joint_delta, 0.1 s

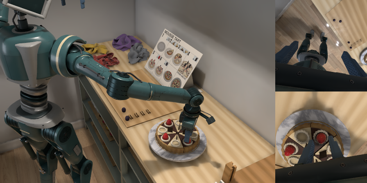R joints 85 116 -106 68 -81 72 -141, 104 -748 108, -1 0 -100, -100 -4 1, 36. L joints 150 6 -109 75 -30 98 -117, 352 -19 520, 0 0 -100, 0 -100 0, 110. Torso joints 488. Base. Camera -751 -914 928, 74 36 -57, 43 -90 0

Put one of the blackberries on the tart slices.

R501525545550469537533497
